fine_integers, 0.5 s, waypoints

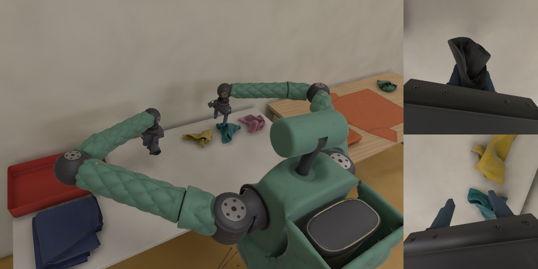R 794 -196 1012, 0 1 -100, 98 19 0, 69. L 755 252 982, -1 0 -100, 4 -100 0, 26. Base. Camera -257 599 1990, 64 -41 -65, -48 -88 9
79422,-19616,101176,-19936,-24208,-69,6946,75488,25214,98165,31381,703,-103,2568,0,0,0

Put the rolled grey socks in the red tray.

79436,-19567,101182,-19934,-24202,-77,6946,84314,43730,98078,31400,276,-17,2366,0,0,0
